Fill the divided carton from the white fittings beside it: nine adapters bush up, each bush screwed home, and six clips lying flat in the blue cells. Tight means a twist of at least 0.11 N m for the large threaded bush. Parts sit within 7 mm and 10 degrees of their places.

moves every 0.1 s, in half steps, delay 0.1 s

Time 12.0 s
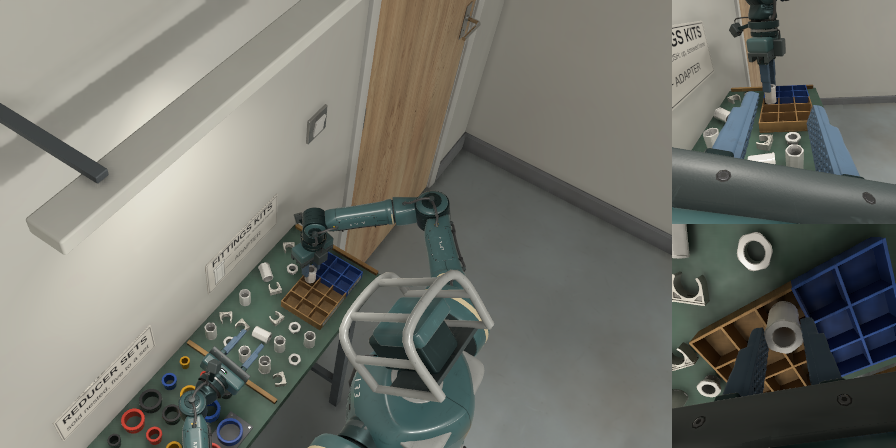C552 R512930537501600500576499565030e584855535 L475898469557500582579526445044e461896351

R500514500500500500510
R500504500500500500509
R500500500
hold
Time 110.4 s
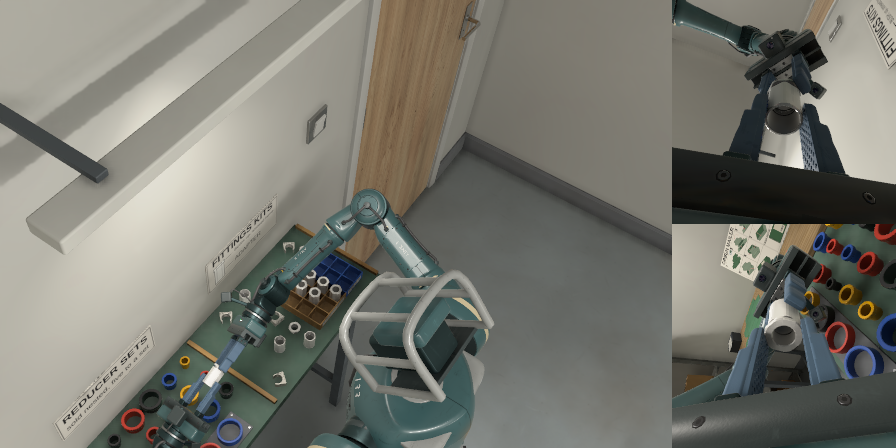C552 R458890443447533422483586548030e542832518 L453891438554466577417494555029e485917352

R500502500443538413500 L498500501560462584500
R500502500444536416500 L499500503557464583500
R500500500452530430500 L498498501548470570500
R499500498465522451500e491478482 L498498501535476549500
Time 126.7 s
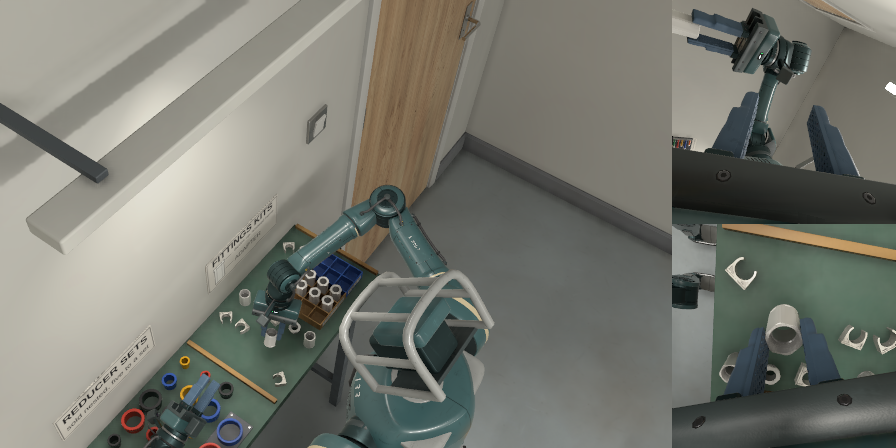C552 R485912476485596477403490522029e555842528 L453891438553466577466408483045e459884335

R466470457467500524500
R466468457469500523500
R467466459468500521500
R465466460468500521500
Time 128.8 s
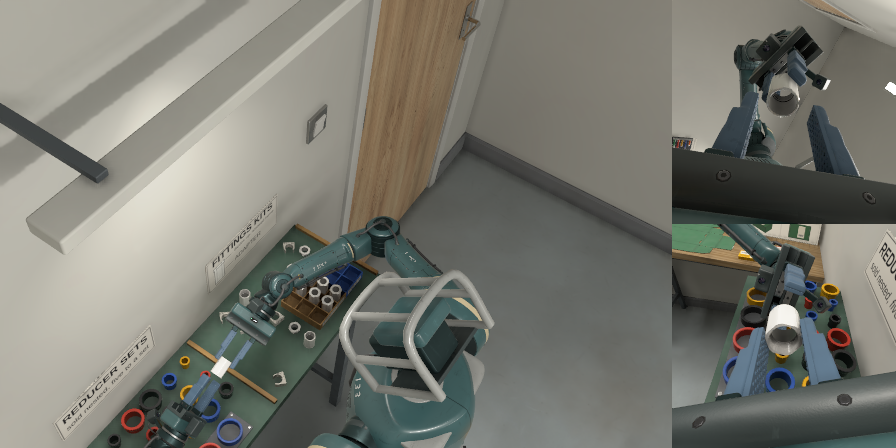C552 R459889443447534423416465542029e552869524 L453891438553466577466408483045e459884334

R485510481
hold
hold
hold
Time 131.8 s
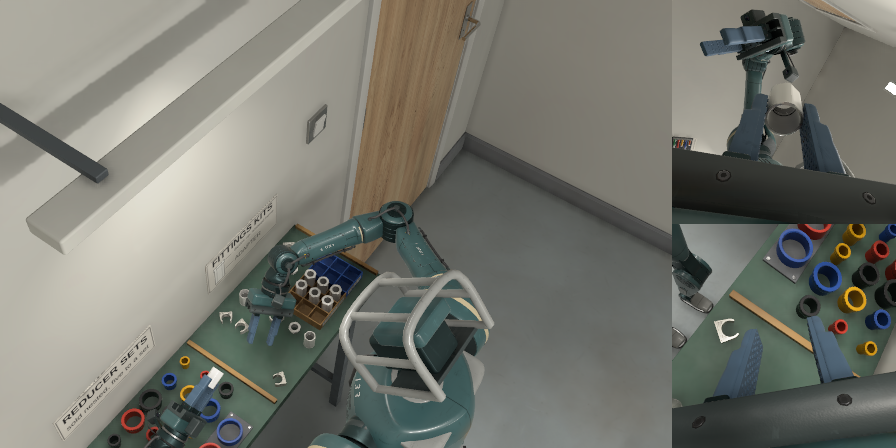C552 R482907471480579442409463481041e562858531 L453891438553466577466408483029e459884334

R533532546530478498500
R535532545530480498500
R535532545532480497500
R535532545531478495500
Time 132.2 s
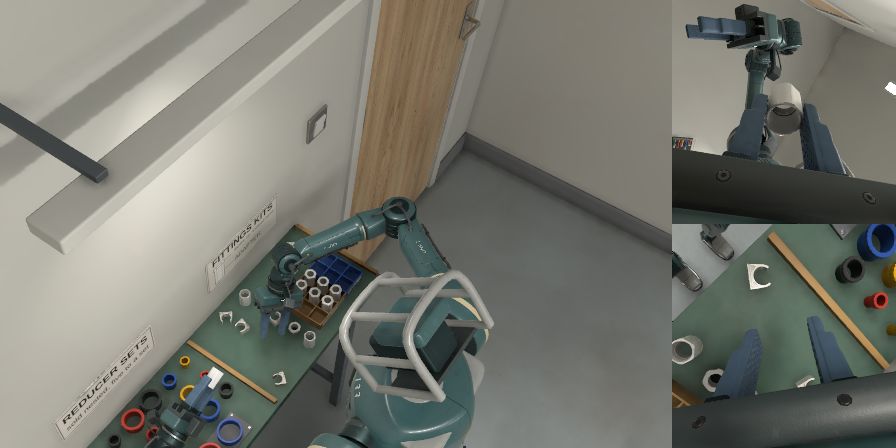C552 R489914481489591460413472459041e564855532 L453891438553466577466408483029e459884334

R533532546531478495500
R531530547532480497500
R533530546530480498500
R534528548529480496500
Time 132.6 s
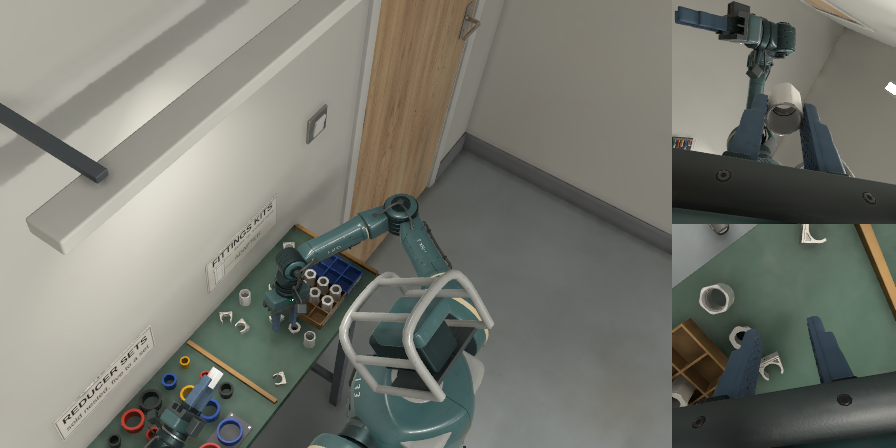C552 R497921491497598482421486440041e566853532 L453891438553466577466408483029e459884334

R531526545528480497500
R524524537526482498500e500488500
R518516525517488498500
hold
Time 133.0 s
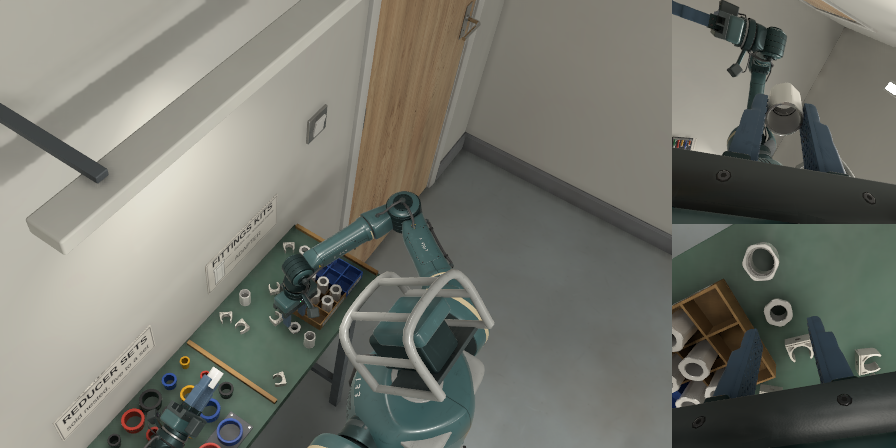C552 R502926499500600499429499429041e567851533 L453891438553466577466408483029e459884335

R502502504502500499500
R500500500
hold
R499506498
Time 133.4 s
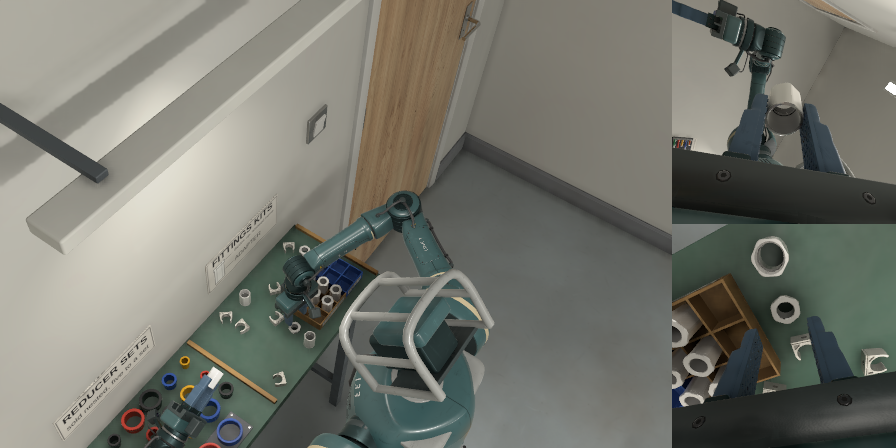C552 R502927499500600500429500429041e567851533 L453891438553466577466408483029e459884335

R499520498500504500500
R499536498
R499546498500504500500
R499548498
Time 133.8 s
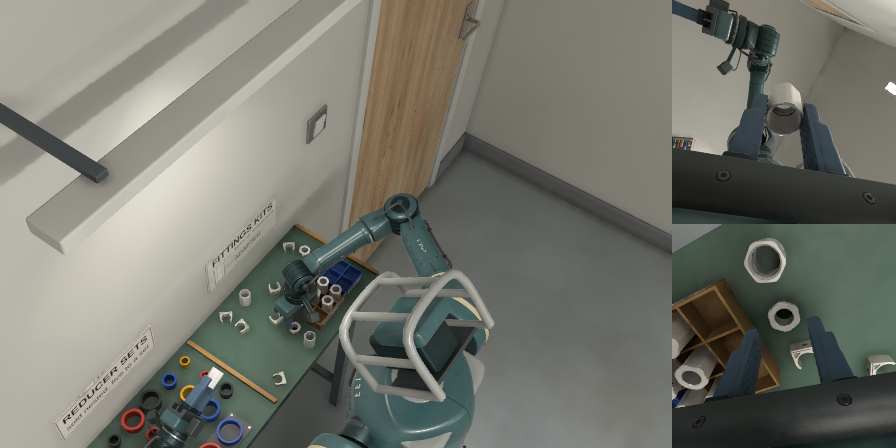C552 R502933499500600500428500431041e565855532 L453891438553466577466408483029e459884335

R500542500
R500528500
R500514500
R500506500501500502484
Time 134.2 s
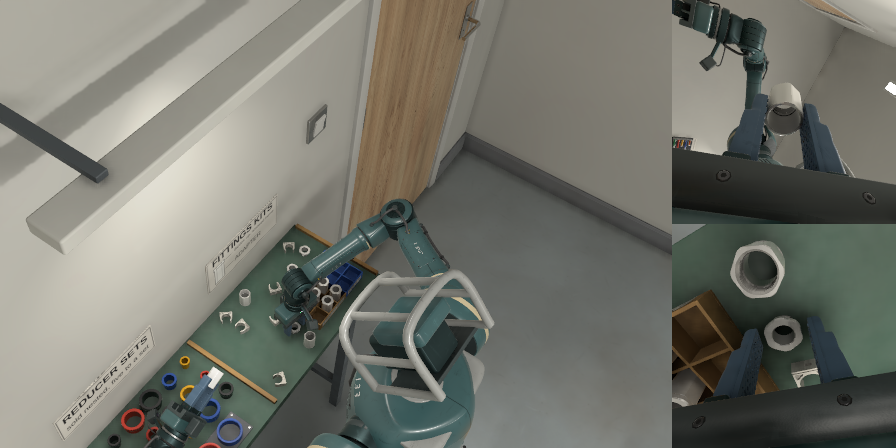C552 R502940499500600500427500431041e564858532 L453891438553466577466408483029e459884335

hold
R500502500500500500500
hold
hold
hold
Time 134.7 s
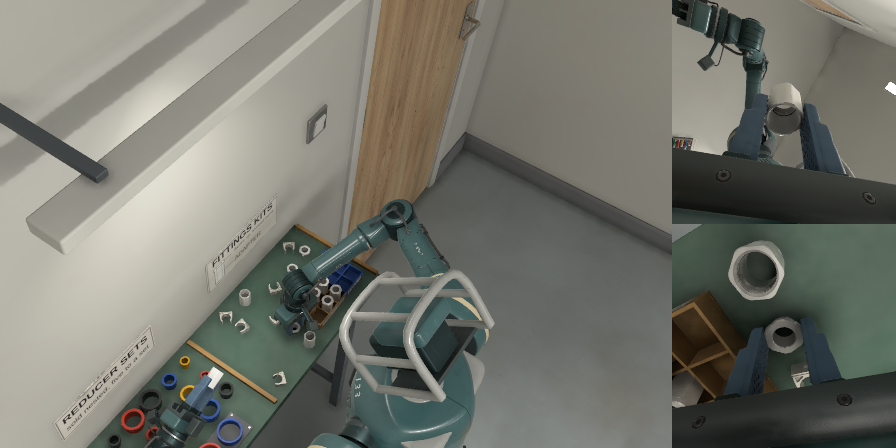C552 R502940499500600500427500431030e564858532 L453891438553466577466408483029e459884335

hold
R502468499
R499434498498500501500
R488412486491500505500
R478412471483500511500
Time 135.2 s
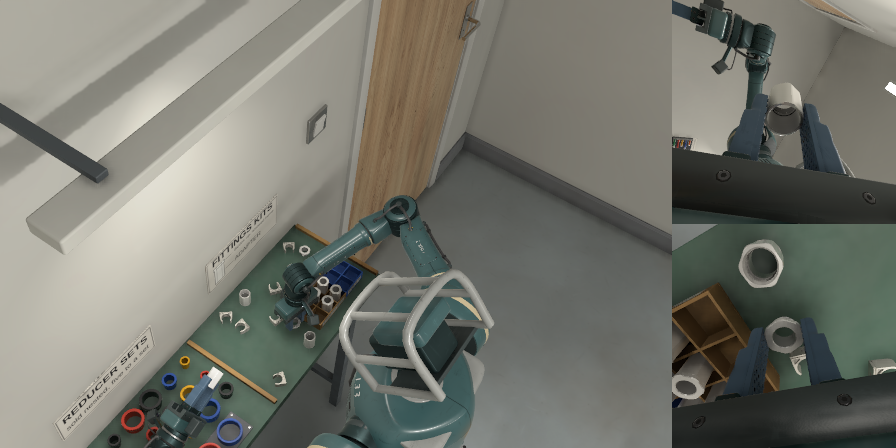C552 R501928498498600498427497431030e567854533 L453891438553466577466408483029e459884335

R466430457477500517500e509478504
R459452449472500519500
R457462444468500521500
R457464444467500522500
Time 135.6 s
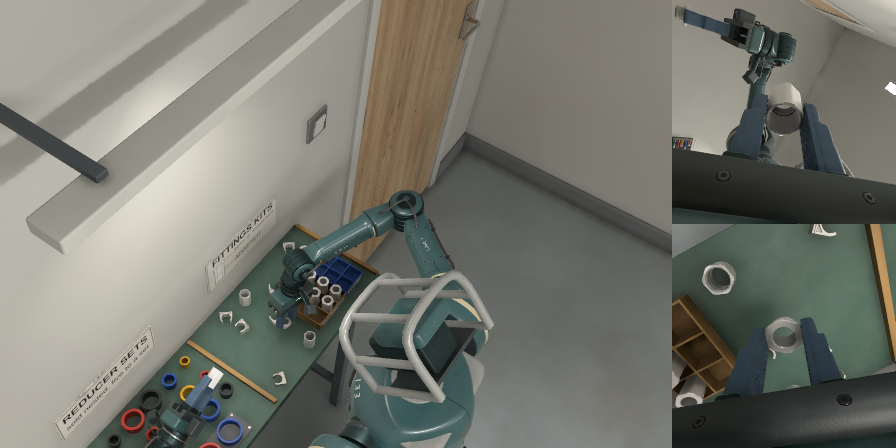C552 R493916487484596478430473434030e568852533 L453891438553466577466408483029e459884334

R457464444467500522500
R455462445467500522500
R455462445469500523500
R457460444469500523500
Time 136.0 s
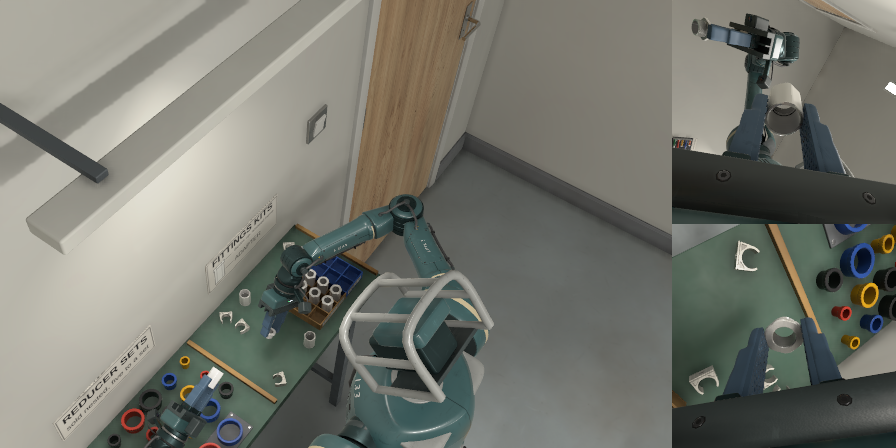C552 R483907475469584456436447444030e567856533 L453891438553466577466408483029e459884334

R457460444467500522500
R458460445467498522500
R458460445469500523500
R458458445469500523500
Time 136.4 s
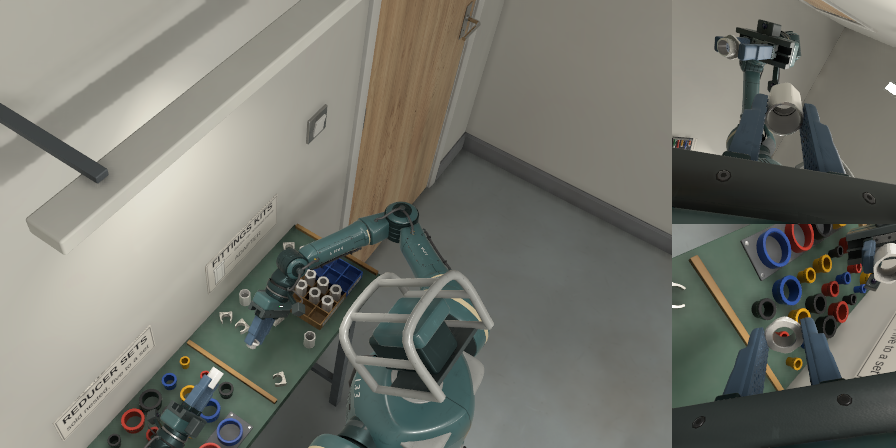C552 R474898462457564437447425460030e565862531 L453891438553466577466408483029e459884334

R458458445468500521500
R459458447468500521500
R464462453472500519500
R471470463477500517500
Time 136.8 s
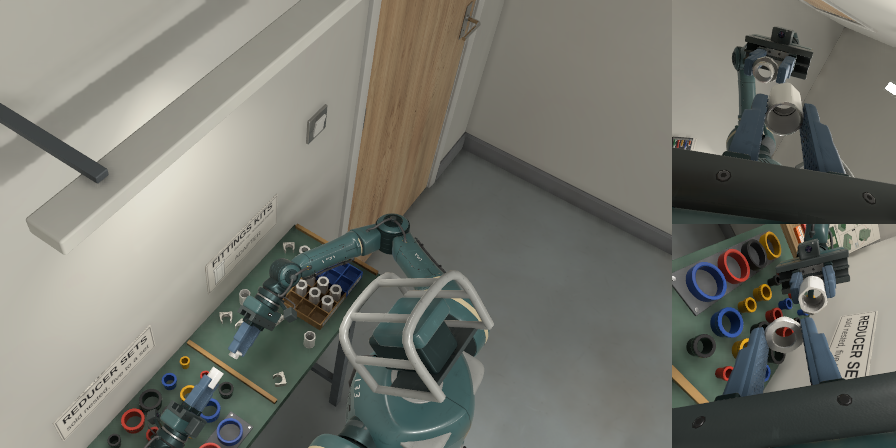C552 R465889451449541425460411479030e560871528 L453891438553466577466408483029e459884334

R483484482487500509500
R494494494
hold
R502500499500500500500
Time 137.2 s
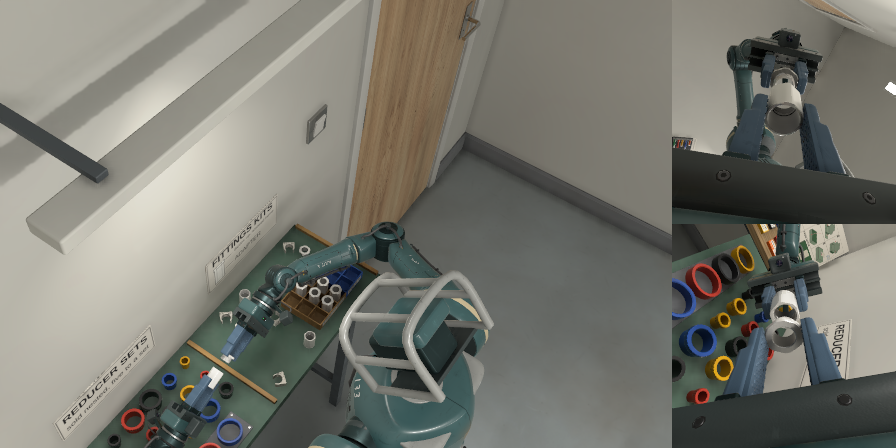C552 R463887449447534422464408484030e558874526 L453891438553466577466408483029e459884334

R499502498
R495506491
R491508482
R486508478
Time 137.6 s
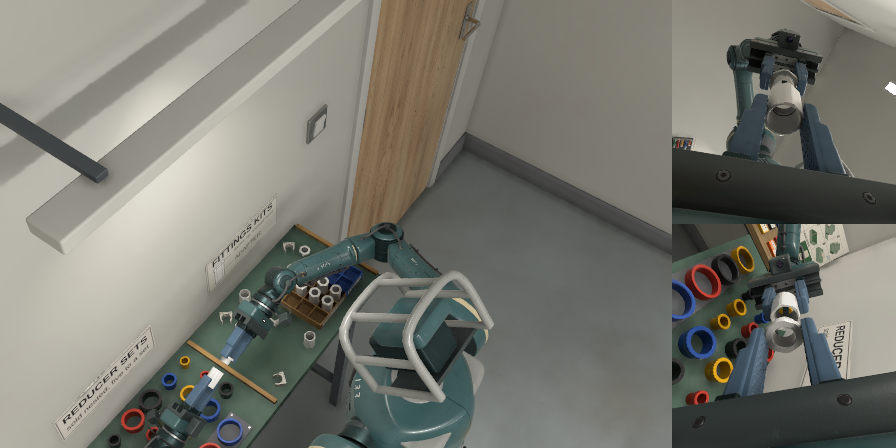C552 R462888447447534422464408484030e557874525 L453891438553466577466408483029e459884334

R485508481
R489508483
R492506489
R495502491
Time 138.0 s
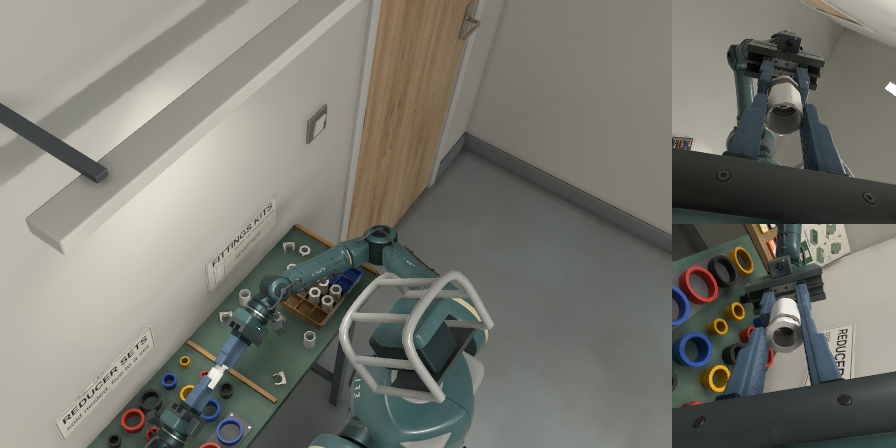C552 R459889443447534423464408484030e554874524 L453892438553466578466408483029e459884334

R496502493 L504498503504500503500
R497502495495502496500 L505498504513494516500
R499502494490506489500 L505498504524486533500
R499502494485508481500 L503496505538478555500
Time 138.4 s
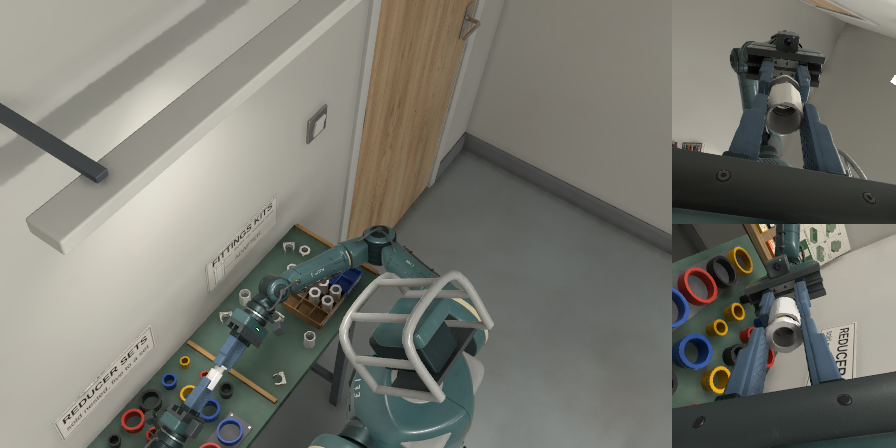C552 R459889443446534423460409488030e553874524 L453892438553466578479406474029e459885334

R499500494482510475500 L503496505552468572500
R501502497481512472500 L502498504558464580500
R501502497480512470500e497480504 L502498504557464583500
R500502496480512470500 L502498504557464583500
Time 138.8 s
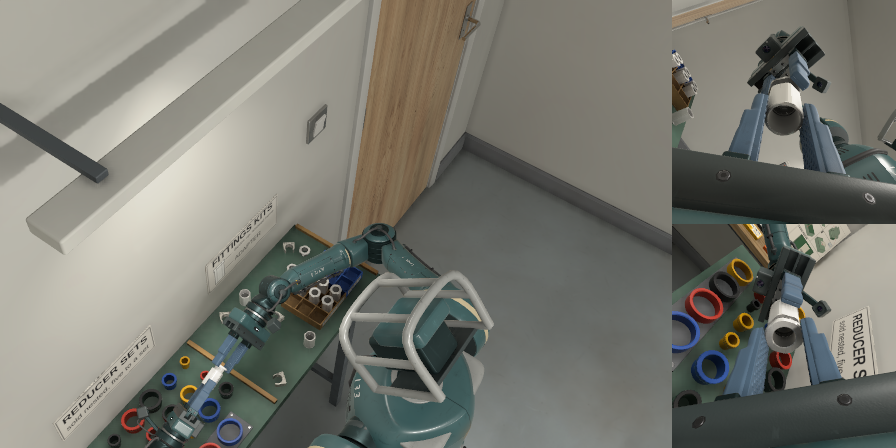C552 R459889443446533423442418505030e553872524 L453891438554466577540429442029e462889334

R500502496482512471500 L502498504559464582500
R501502497481512469500 L502498504560464584500
R501502497480512470500 L500498504557464583500
R500502496480512470500 L502498504557462583500
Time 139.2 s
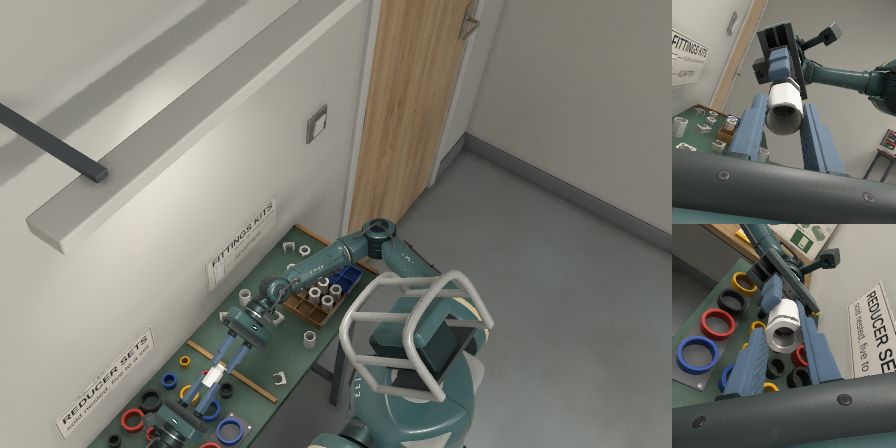C552 R459889443446533423428434522030e553869525 L453891438554466577581496442029e465895335

R502502495481510469500 L501498502557462583500
R502502495480510470500 L501498502558462585500
R503502496480512470500 L500498504558464585500
R501502497481512469500 L500498504560464584500
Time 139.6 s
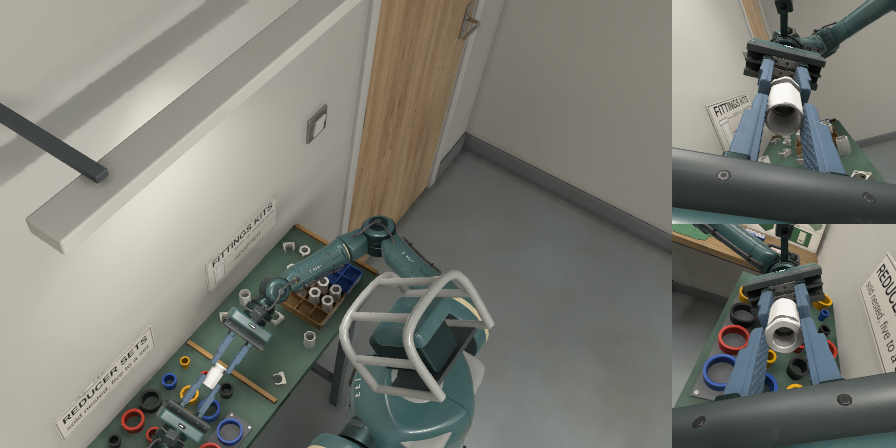C552 R459889443446533423419456538030e552866525 L453891438554467577572566478029e470900337

R503502496481510469500 L499498503559462582500
R502504495480510470500 L501498502559462582500
R502502495480512470500 L501498502557462583500
R503502496481512469500 L499498503559462582500
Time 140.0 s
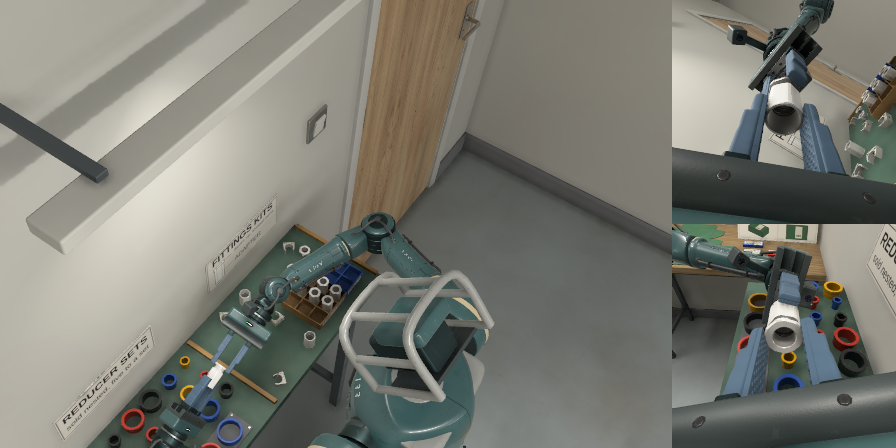C552 R459889443446533423416480550030e552863526 L453891438554467578519594527029e475907340

R501502497481512469500 L499498503560462584500
R501504497480512470500 L499498503560462584500
R503502496480512470500 L501498502557464583500
R503502496480512470500 L501498502559462582500
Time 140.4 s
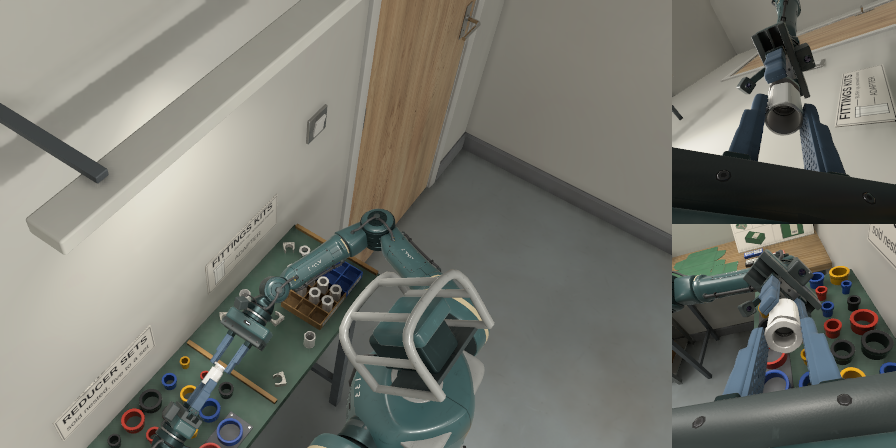C552 R459889443446534423420507559030e551860526 L453891438554466577454565560029e480912345

R501502497480512470500 L499498503559462582500
R501502497482512471500 L499500503559464582500
R501502497482512471500 L499500503559464582500
R501502497480512470500 L499500503557462583500
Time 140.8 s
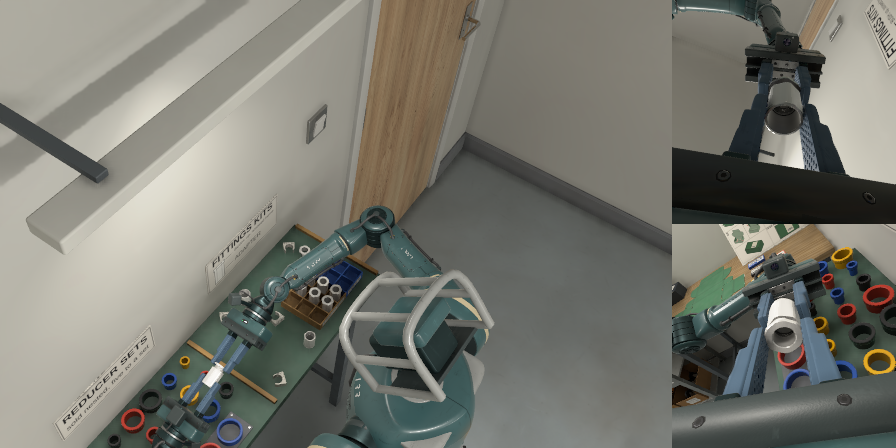C552 R459889443446534423430532563030e550857526 L453891438554466577418496556029e484917352

R501502497480512470500 L499500503557460583500e526520536
R501502497480512470500 L499500503559462582500
R502500499480512470500 L499500503559462582500
R501500497480512470500 L497500504558462585500
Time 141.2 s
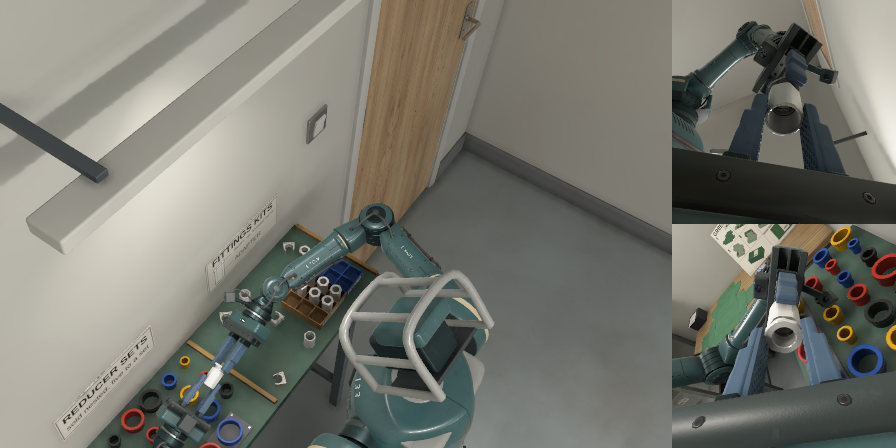C552 R459889443447534422445556562030e550855526 L453891438554466577432429516029e489920359

R501500497481512472500 L497500504555464579500
R501500497486510478500 L499500503544470563500
R502500499490506485500e495478498 L499500503532478544500
R503500496494502492500 L499500503517488523500
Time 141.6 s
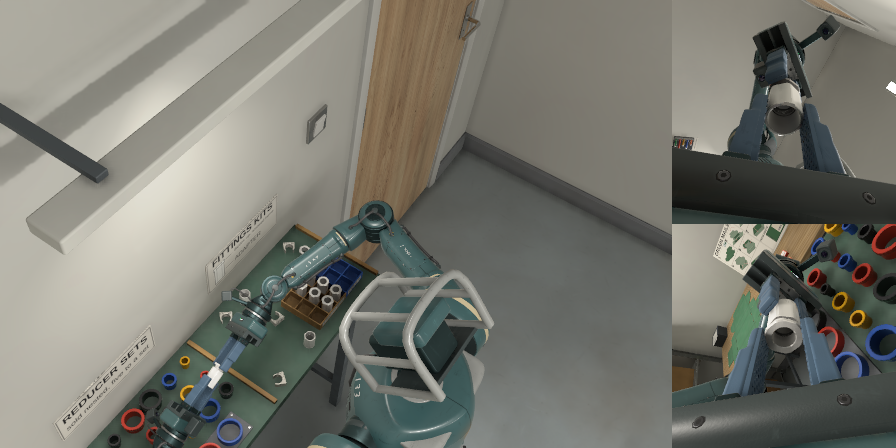C552 R458890443446534423460570559030e549852525 L453891438554466577473406477029e491922364

R501498497498500496500
hold
hold
R503500496500500500512
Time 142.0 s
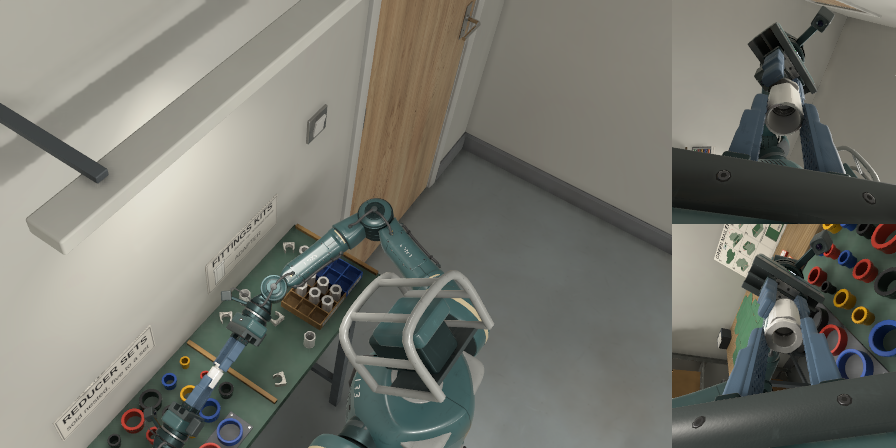C552 R458889443446534423461571559030e549851525 L453891438554466577476406475029e491922364

hold
hold
hold
R500500500502498504510 L500500500496502497500
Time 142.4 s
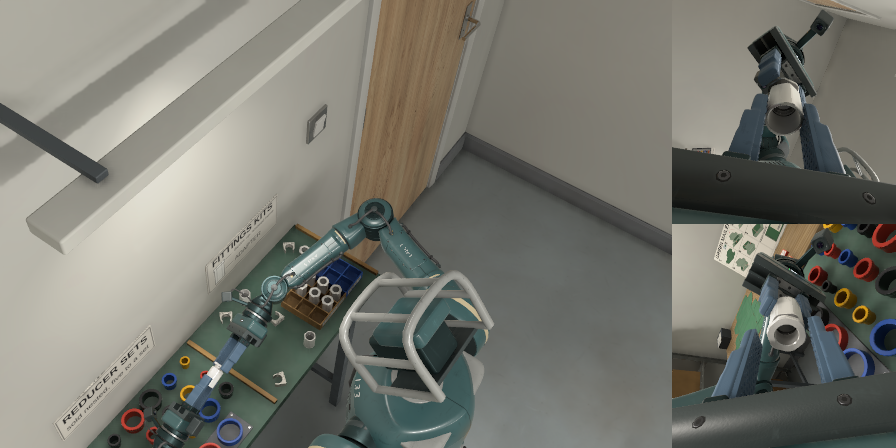C552 R459889442446534423461571559042e549850525 L453891438553466577476406475029e491922364

R498500501515488524500 L500500500483510477500
R499500503531478547500 L500500500469520453500
R501502502546470566500e508532503 L502500499453530432500
R501502502555466579500 L499500498445534421500
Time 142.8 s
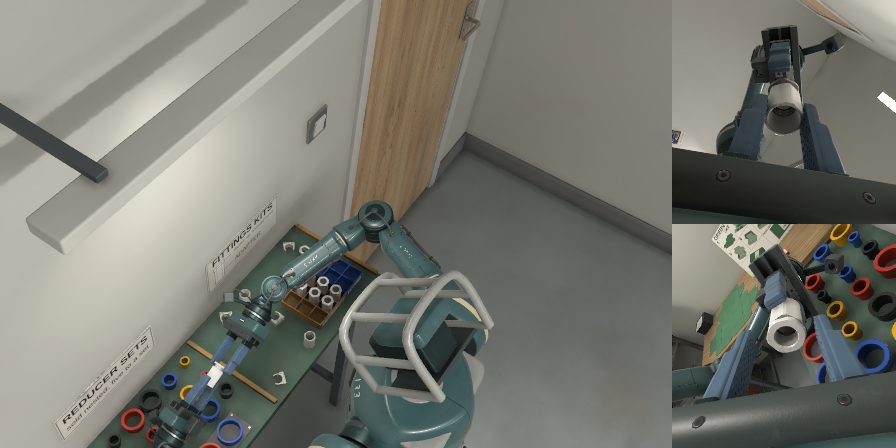C552 R459889442447534422434541563052e550855526 L453891438553466577445416501029e490921361

R499502503558464585500 L499500498443536417500
R498502501558464585500 L500502500442536415500
R498502501557464583500 L500500500442536415500
R500500500557462583500 L502500499442536415500
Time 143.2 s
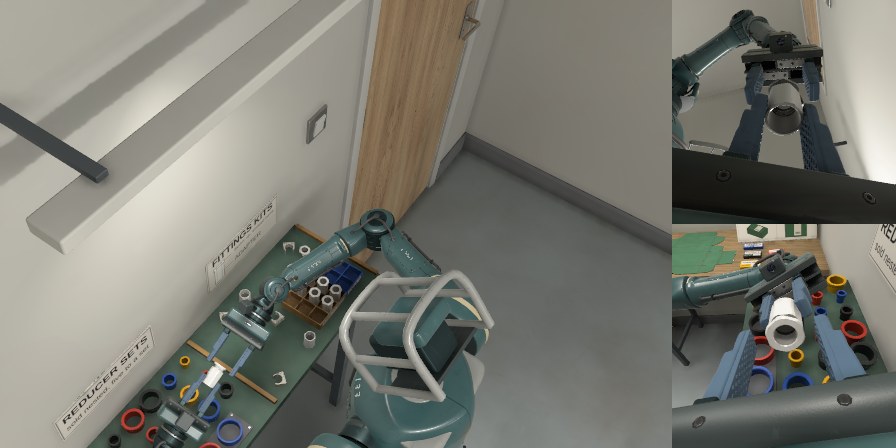C552 R458890443446534423416465543052e551863525 L453891438553466577415474547029e486918354

R500500500558462585500 L500500500441536414500
R500502500558462585500 L500500500441538414500
R500502500558462585500 L500498500442538415500
R500500500558464585500 L500500500440536416500
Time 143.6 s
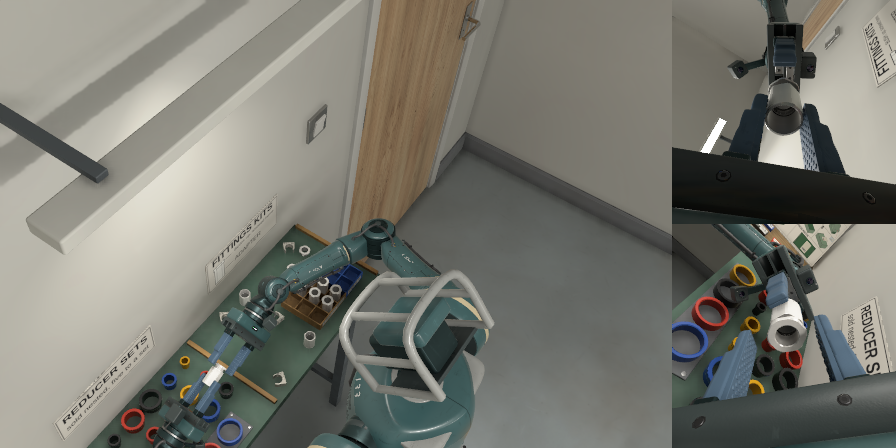C552 R458890443447534422453412493052e552871524 L453891438553465577441550563029e482914347

R500500500557464583500 L499500498440536416500
R500500500558462585500 L499500498442536415500
R500500500558462585500 L500500500442536415500
R500500500558462585500 L500500500442538415500
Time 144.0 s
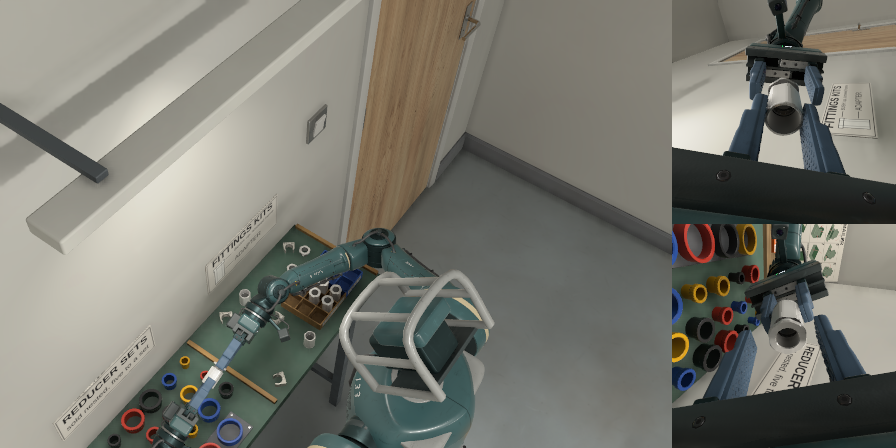C552 R458890443447534423520416449052e553877522 L453891438553466578504592538029e476908341

R500500500558462585500 L500500500442538415500
R500502500557462583500 L500500500440536416500
R500500500558462585500 L500500500440536416500
R500500500558462585500 L502500499442538415500
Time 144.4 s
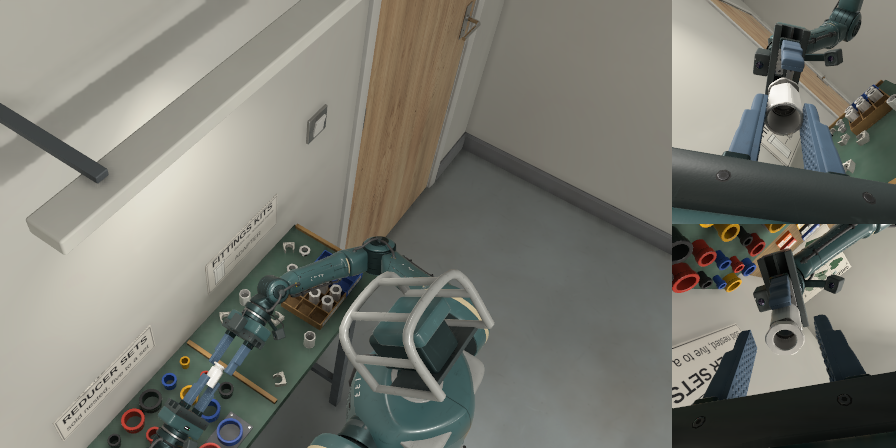C552 R458890443447534422574474438052e554883520 L453891438553466578565575489029e471902337

R502500499559462586500 L500500500442538415500
R499500498557462583500 L500500500441536418500
R499502498549468571500 L500500500448532428500
R500500500540474558500 L499500498460526442500
